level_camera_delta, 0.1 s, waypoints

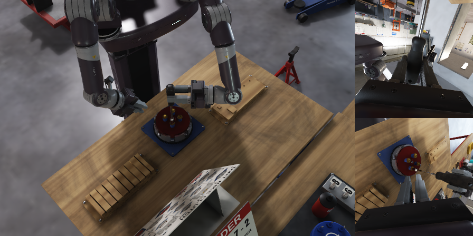R -156 1084 800, 56 76 33, 67 -65 37, 12. L -47 1039 823, -100 3 4, -4 1 -100, 33. Base. Camera 2173, -2 82 57, 100 2 0

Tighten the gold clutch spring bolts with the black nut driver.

R500500500500501500500 L500501500500501500490 B500500500
